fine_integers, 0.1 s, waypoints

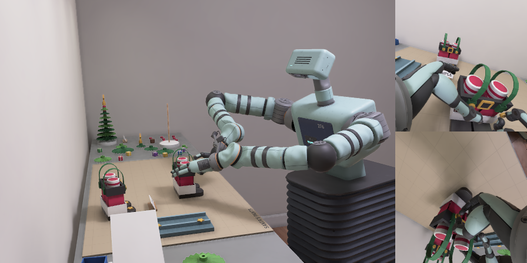R 615 -169 102, 98 -20 -9, -6 16 -98, 3, tips 15 28 90, 15 50 92, 5 37 56. L 674 -101 113, 8 -89 -45, -99 -10 2, 81, tips 13 20 98, 17 -98 100, 3 -99 99. Base. Camera 1268 1157 539, -45 -87 -20, -89 46 -3
61503,-16900,10167,-10455,14855,-11990,268,1475,2819,8990,1505,4957,9217,534,3738,5606,67375,-10057,11318,16439,-14646,9844,8060,1277,2037,9793,1741,-9767,10032,299,-9879,9929,0,0,0

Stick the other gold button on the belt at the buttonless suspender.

61454,-16871,10156,-10460,14857,-11981,51,1487,3010,8902,1511,4685,9094,534,3743,5569,67257,-12337,10625,16490,-14700,9919,8060,1270,2056,9781,1757,-10072,9780,305,-9880,9924,-63,-51,-2
